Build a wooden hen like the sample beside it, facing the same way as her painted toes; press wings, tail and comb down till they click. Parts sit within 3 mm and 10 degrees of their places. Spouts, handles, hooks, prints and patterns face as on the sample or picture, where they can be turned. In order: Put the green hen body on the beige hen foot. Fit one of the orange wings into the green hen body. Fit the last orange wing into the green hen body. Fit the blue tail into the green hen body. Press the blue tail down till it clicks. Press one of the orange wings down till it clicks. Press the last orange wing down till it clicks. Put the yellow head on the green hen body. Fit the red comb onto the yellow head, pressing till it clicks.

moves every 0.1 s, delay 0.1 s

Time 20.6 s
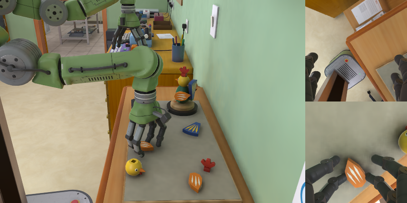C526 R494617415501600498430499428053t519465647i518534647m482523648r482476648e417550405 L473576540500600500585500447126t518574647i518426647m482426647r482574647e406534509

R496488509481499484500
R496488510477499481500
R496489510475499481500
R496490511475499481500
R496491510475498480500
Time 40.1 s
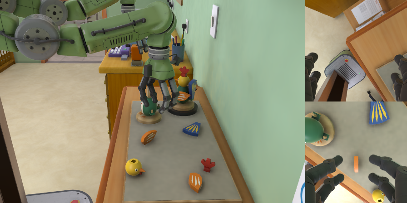C526 R503593435500600500571500430044t519470647i518530646m482530647r482470647e430537411 L473576540500600500585500447126t518574647i518426647m482426647r482574647e406534509

R499529499
R500532499
R499527499
R499518500
R499508500
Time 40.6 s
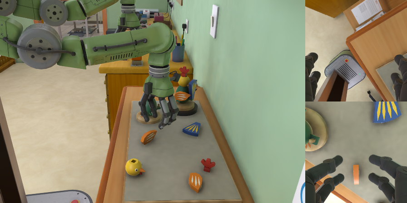C526 R503607435500600500571500430044t519470647i518530646m482530647r482470647e430542411 L473576540500600500585500447126t518574647i518426647m482426647r482574647e406534509

hold
hold
hold
R499495499
R499489499
R499480499
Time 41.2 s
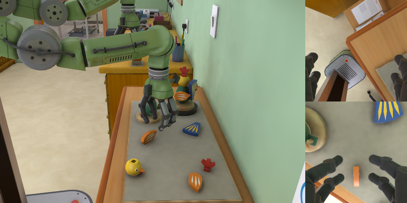C526 R503607435500600500571500430044t519470647i518530646m482530647r482470647e430543411 L473576540500600500585500447126t518574647i518426647m482426647r482574647e406534509

R499474500
R500476500
R499484500
R499492499500501500500
hold
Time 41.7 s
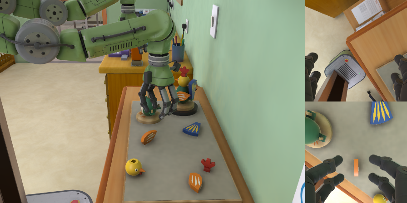C526 R503598435500600500571500430044t519470647i518530646m482530647r482470647e430539411 L473576540500600500585500447126t518574647i518426647m482426647r482574647e406534509

hold
hold
R499504500t500505500i500495500m500495500r500505500
R499509500
R499519500t500505500m500495500r500505500
R499527500t500505500i500495500m500495500r500505500
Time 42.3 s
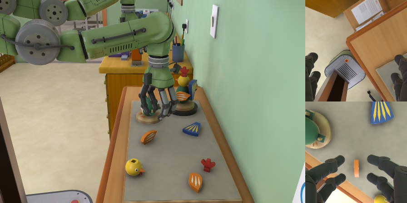C526 R503600435500600500571500429036t519474647i518526646m482527647r482473647e430540411 L473576540500600500585500447126t518574647i518426647m482426647r482574647e406534509

R499532499t500505500i500495500m500495500r500505500
R499530499m500495500r500505500
R499523499t500506499i500491498m500491498r500509498
R499514500t500501500i500499500m500498500r500502500
hold
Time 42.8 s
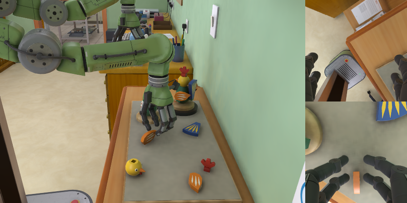C526 R503614435500600500571500429022t519481646i518519646m482518646r482481646e430545411 L473576540500600500585500447126t518574647i518426647m482426647r482574647e406534509

R499501500m500503501
hold
Rt500499500r500499500
Rt500507500i500493500m500493500r500507500
Rm500492499r500509499
Ri500493500m500491499
Rm500491498r500510498
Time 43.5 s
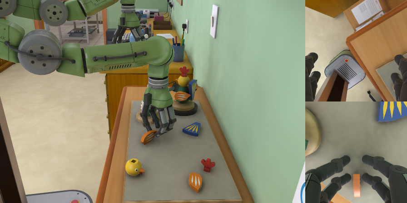C526 R503615435500600500571500429016t519485647i518516646m482516647r482485647e430546411 L473576540500600500585500447126t518574647i518426647m482426647r482574647e406534509

Rm500491498r500509498
Rm500491498r500510498
Rm500490498r500510497
hold
Rm500490497
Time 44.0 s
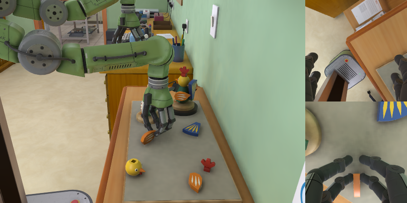C526 R503615435500600500571500429010t519487646i518513646m482513647r482489647e430546411 L473576540500600500585500447126t518574647i518426647m482426647r482574647e406534509

R499500499
hold
hold
hold
R499494500
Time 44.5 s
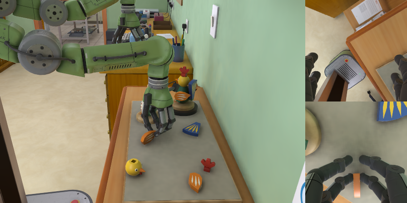C526 R503615435500600500571500429010t519487646i518513646m482512648r482489647e430546411 L473576540500600500585500447126t518574647i518426647m482426647r482574647e406534509

R501487500
R508476503500503499500
R517469507500506499500
R528468515501511498500
R533475521501515497500
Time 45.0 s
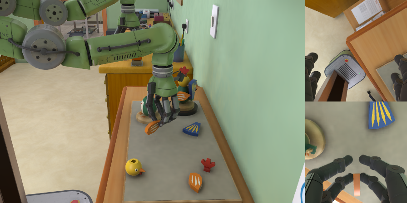C526 R507606436501600500568499427010t519487646i518513646m482512648r482489647e432543412 L473576540500600500585500447126t518574647i518426647m482426647r482574647e406534509

R526485529502518497500
R512493535502519497500
R494498538502519496500
R483499538502517496500
R481499529502512497500e488503507
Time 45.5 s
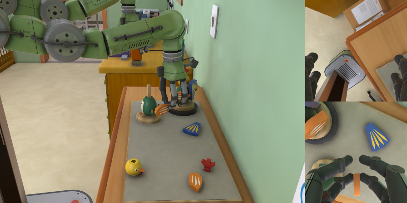C526 R515599454507600501539498408010t519487646i518513646m482512648r482489647e441540419 L473576540500600500585500447126t518574647i518426647m482426647r482574647e405534509

R486499518502507499500
R493499508
R497501502501501500500
hold
hold
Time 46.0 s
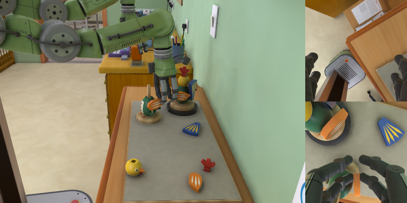C526 R511599461509600503531500405010t519487646i518513646m482512648r482489647e438541421 L473576540500600500585500447126t518574647i518426647m482426647r482574647e405534509

R499501499
R500503500500500501500
R500503500
R500502500
hold
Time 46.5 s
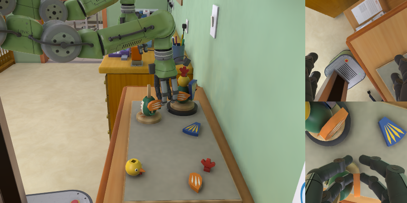C526 R511601461508600503531500405010t519487646i518513646m482512648r482489647e438541422 L473576540500600500585500447126t518574647i518426647m482426647r482574647e405534509

R499500500
hold
R499500501
hold
R500500501
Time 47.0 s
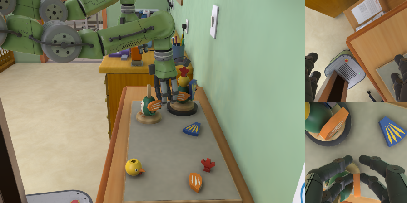C526 R511601461508600503531500405010t519487646i518513646m482512648r482489647e438542422 L473576540500600500585500447126t518574647i518426647m482426647r482574647e405534509

R500501500
R499501499
R499502498
R499502498
R499503499
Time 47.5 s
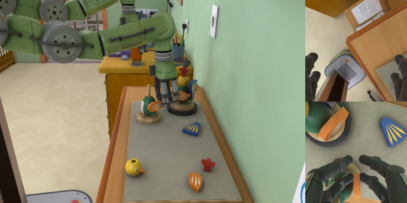C526 R511602461508600503531500405010t519487646i518513646m482512648r482489647e438542422 L473576540500600500585500447126t518574647i518426647m482426647r482574647e405534509

R498503499
hold
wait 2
Rm500493497r500507497
R500500500m500497499r500502499
Rt500499500i500501500m500501500r500499500
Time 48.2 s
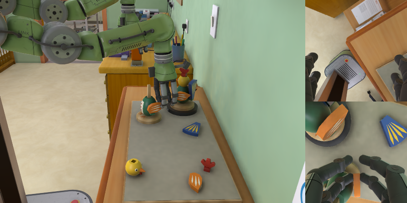C526 R511603461508600503531500405010t519487646i518513646m482512648r482489647e438542422 L473576540500600500585500447126t518574647i518426647m482426647r482574647e405534509

R499499499t500498500i500502500m500501500r500499500
R499494499t500497500i500503500m500502500r500498500
R498488499500502500500t500497500i500503500m500503500r500498500
R497486498500509501500t500494500i500506500m500507499r500493499
R494488495500518502500m500507499r500493499
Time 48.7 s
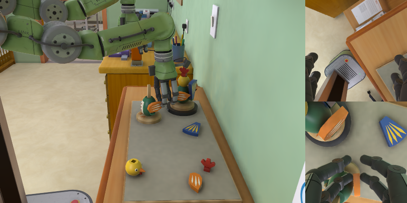C526 R511601461508600502530500405015t519484646i518515646m482515648r482486647e438542422 L473576540500600500585500447126t518574647i518426647m482426647r482574647e405534509

R491493492501530504500m500505499
R489497490501540505500m500502500
R488500488501544505500r500499500
R489499489500541504500
R491499492500531503500
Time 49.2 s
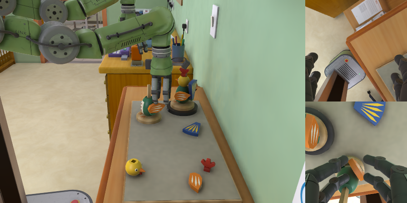C526 R507598457503600501476501403025t519480647i518520646m482521647r482479646e437542420 L473576540500600500585500447126t518574647i518426647m482426647r482574647e405534509

R493500495499520502500
R497500498499509501500
hold
R499499500
hold
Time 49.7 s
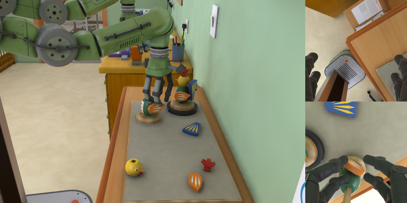C526 R504598455500600499446500416025t519479647i518520646m482521647r482479646e436543420 L473576540500600500585500447126t518574647i518426647m482426647r482574647e405534509

Rt500503500i500498500m500496500r500502500
R499500499501499500500t500505500i500495500m500494500r500505500
R499501499501498500500
R499502499t500505500i500495500m500494500r500505500
R500503500t500505500i500495500m500494500r500505500
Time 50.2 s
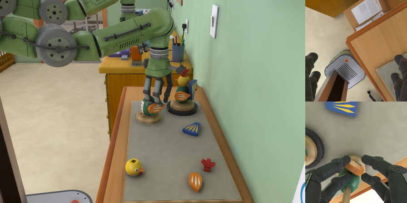C526 R504598455500600500447500415017t519484646i518517646m482516647r482483646e436544419 L473576540500600500585500447126t518574647i518426647m482426647r482574647e405534509

R500504500t500505500i500495500m500494500r500505500
R499506499t500505500i500495500m500494499r500505500
R499509499t500505500i500495500m500494499r500505500
R499511499t500505500i500495500m500494500r500505500
R498516499t500505500i500495500m500499500
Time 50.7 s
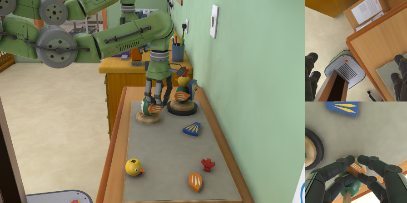C526 R504600455500600500448500415003t519491647i518510647m482510647r482489646e436544419 L473576540500600500585500447126t518574647i518426647m482426647r482574647e405534509

R498521498i500495500r500505500
R498525498
R497526498m500500501
R497527497m500501501
Rm500502501
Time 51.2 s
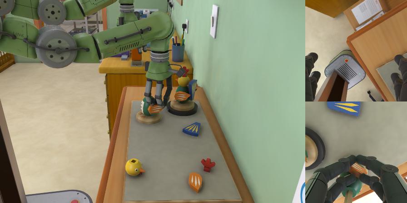C526 R505601456501600502448502415000t519494647i518507648m482513645r482492645e437545420 L472576540500600500585500447126t518574647i518426647m482426647r482574647e406534509

Rm500502502
Rm500503502r500501502
R495523495t500504498i500494497m500499501r500499501
R495515495t500505498i500492497m500498501r500500501
R495505495
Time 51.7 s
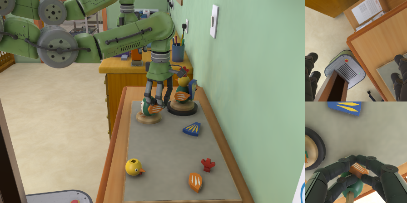C526 R505601456500600502447502415000t519494647i518507647m482516644r482494643e437545420 L472576541500600500585500447126t518574647i518426647m482426647r482574647e406534509

R496497496i500493497
R497490496m500499501
R497490498
Rm500499500r500501500
R498499499
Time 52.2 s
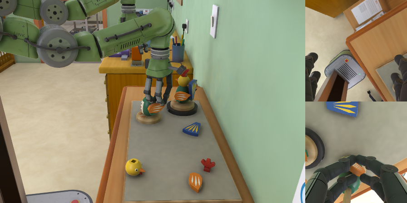C526 R504598455500600500448500415000t519494647i518506647m482514645r482494645e436544419 L473576540500600500585500447126t518574647i518426647m482426647r482574647e406534509

Rt500504498
Ri500494497
hold
hold
R499500499
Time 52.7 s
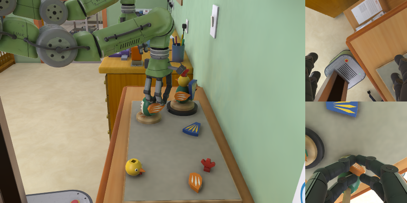C526 R504599455500600500448500415000t519494647i518506647m482513645r482495645e436544419 L473576540500600500585500447126t518574647i518426647m482426647r482574647e405534509

Rt500503498
hold
Ri500495498
hold
R500497499t500499499i500499499m500502501r500497501
R500492499t500483502i500516502m500514502r500482503
R501488493500502500500t500469501i500533501m500526502r500467503
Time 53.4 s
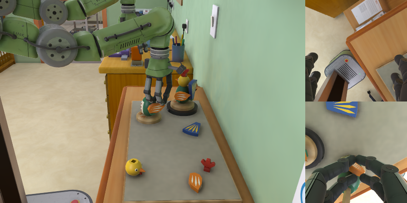C526 R504598455500600500448500415000t519493646i518506647m482513645r482494645e436544419 L473576540500600500585500447126t518574647i518426647m482426647r482574647e405534509

R504488483500504500500t500467500i500539500m500528501r500465501
R508491469500506500500t500475498i500528498
R513496456500509500500m500511499
R516499447500511500500i500505499r500495499
R517500443500512500500t500499500
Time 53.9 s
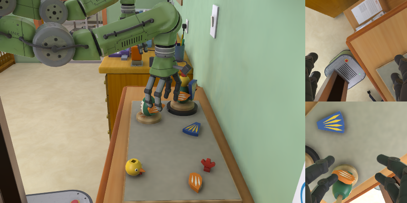C526 R508594444500600500441500420072t519456646i518544647m482542647r482458647e437542416 L473576540500600500585500447126t518574647i518426647m482426647r482574647e405534509

R517499442499512500500r500499500
R517499442499512500500
R517500442499513499500t500501500i500499500
R517502442499513499500
R517508441499512500500
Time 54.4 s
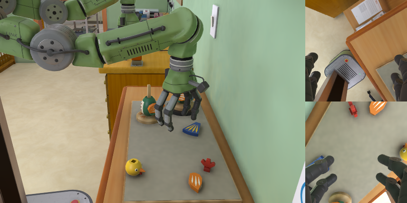C526 R518594411500600501423500436074t519455646i518545647m482544646r482456647e441542407 L473576540500600500585500447126t518574647i518426647m482426647r482574647e405534509

R517517441499512500500
R517527444499512500500
R516534449499511499500
R512532459499509499500
R507523472500506499500
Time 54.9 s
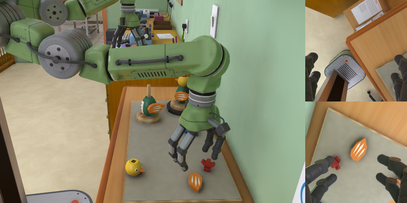C526 R527606383499600500412499453073t519455646i518545647m482544646r482456647e450542397 L473576540500600500585500447126t518574647i518426647m482426647r482574647e405534509

R504512485500503499500
R501505495499502499500
hold
hold
hold
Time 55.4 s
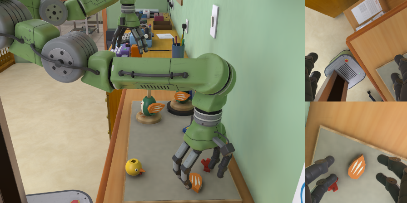C526 R529611377499600500409500458073t519455646i518545647m482544646r482456647e454543393 L473576540500600500585500447126t518574647i518426647m482426647r482574647e405534509

hold
hold
hold
R498499501
hold
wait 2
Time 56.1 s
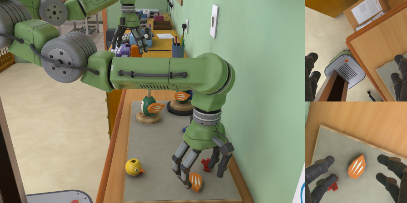C526 R529611378500600500409500458073t519455646i518545647m482544646r482456647e453543393 L473576540500600500585500447126t518574647i518426647m482426647r482574647e405534509

R499502500t500506500i500495500m500494500r500505500
R499506500t500511500i500489500m500489500r500511500
R499511500t500504500i500495500m500495500r500505500
R499514500t500510499i500484498m500485498r500516498
R499513500t500503500i500497500m500497500r500503500
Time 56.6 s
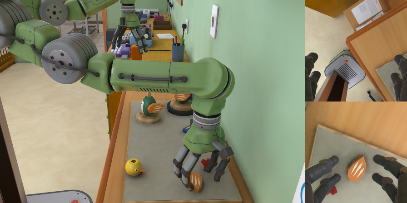C526 R528615378499600500409499458059t519463646i518537647m482537646r482463647e453544393 L473576540500600500585500447126t518574647i518426647m482426647r482574647e405534509

R500508500500500499500t500505499i500493499m500493499r500507499
R499503500t500500501i500502501m500502501r500498501
hold
hold
hold
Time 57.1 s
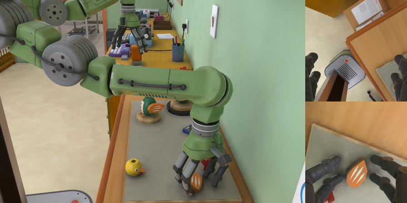C526 R528618378500600500409500458049t519467647i518532647m482532646r482468647e453545393 L473576540500600500585500447126t518574647i518426647m482426647r482574647e405534509

Rt500499500i500502500m500492500r500508500
Rm500494501r500507501
Rm500494501r500507501
Rm500493501r500507500
Rm500492500r500508499
Rm500492499r500509499
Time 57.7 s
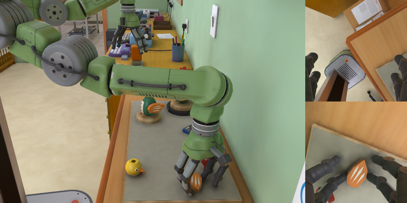C526 R528618378500600500409500458052t519466647i518534647m482526648r482475648e453545393 L473576540500600500585500447126t518574647i518426647m482426647r482574647e405534509

Rm500490498r500509498
hold
hold
R499498500m500491498
R499497501r500509498
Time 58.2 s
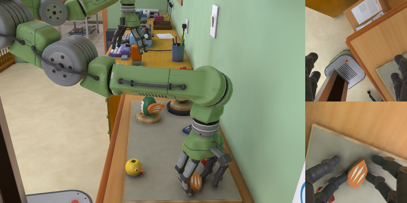C526 R528618378500600500409500458052t519466647i518534647m482524648r482477648e453545393 L473576540500600500585500447126t518574647i518426647m482426647r482574647e405534509

R496494506497499496500
R491491513494497491500
R483489523490495485500
R477488530486494480500e434523524
R473488535482493477500e425521522
